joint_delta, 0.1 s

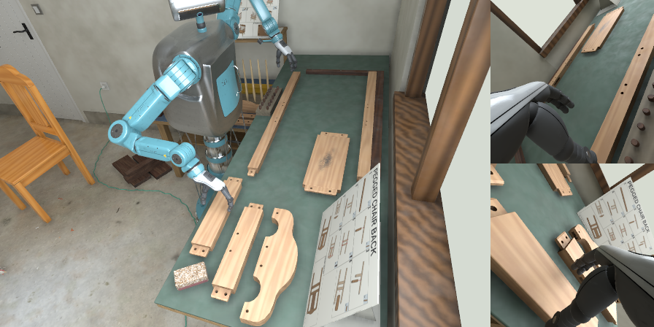R joints -50 35 44 128 43 -52 -7, 254 -514 60, 0 -26 -97, 100 1 0, 92, tips 15 -7 124, 21 100 125, 4 101 125. L joints 15 130 -55 137 55 3 36, 291 398 168, 0 0 -100, -91 42 0, 80, tips 15 0 124, 21 -95 125, 4 -95 125. Torso joints 339. Base. Camera 705 -1158 896, -33 68 -65, 94 33 -13

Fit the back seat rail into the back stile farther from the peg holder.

R517492463468477529489501t500500500i500500500m500499500 L500500500500500500500499t500500500m500501500 B500500500
